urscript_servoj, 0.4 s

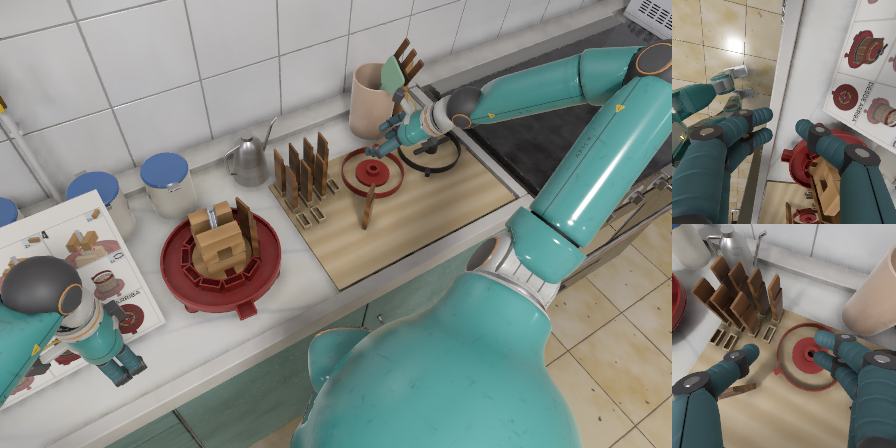R joints 31 135 -52 128 -75 7 -78, 396 -472 190, 66 6 -75, 11 -99 3, 54, tips 0 -34 145, 12 38 147, -12 38 147. L joints 106 72 -78 118 -72 82 57, 399 166 222, 2 -9 -100, 98 -19 4, 22, tips 0 20 145, 12 -19 147, -12 -19 146. Torso joints 475. Base. Camera 27 196 924, 33 -48 -81, -77 -63 6
servoj([0.5438, 2.3604, -0.9107, 2.2274, -1.3114, 0.1286, -1.3590]) # right
rq_move(145) # right
set_thumb([0.000, -0.034, 0.145]) # right
set_index([0.012, 0.038, 0.147]) # right
set_middle([-0.012, 0.038, 0.147]) # right
servoj([1.8539, 1.2562, -1.3684, 2.0527, -1.2518, 1.4373, 0.9969]) # left
rq_move(210) # left
set_thumb([0.000, 0.020, 0.145]) # left
set_index([0.012, -0.019, 0.147]) # left
set_middle([-0.012, -0.019, 0.146]) # left
set_torso([0.475])
set_base([0.000, 0.000, 0.0000])

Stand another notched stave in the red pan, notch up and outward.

servoj([0.5611, 2.2904, -0.6656, 2.1467, -1.1649, 0.6652, -1.4186]) # right
set_index([0.012, 0.038, 0.146]) # right
set_middle([-0.012, 0.039, 0.147]) # right
set_base([0.000, 0.000, 0.0003])
